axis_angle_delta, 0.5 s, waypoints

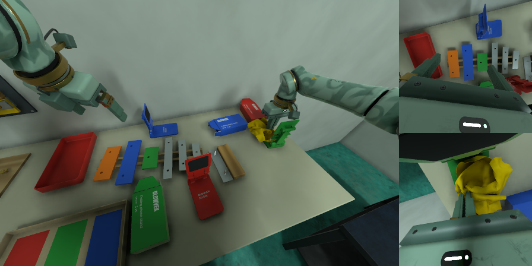R 640 -303 844, 0 -1 -100, -22 98 -1, 3. L 492 266 1028, 37 2 -93, -14 -99 -8, 110. Base. Camera 208 1 1239, 71 1 -71, 1 -100 0

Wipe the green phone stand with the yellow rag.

right position: -2.1 -0.8 -0.6; rotation: 0.75 0.59 0.31 0.2; gripper: 0.6
left position: 0.1 0.0 0.0
base: 0.0 0.0 0.1
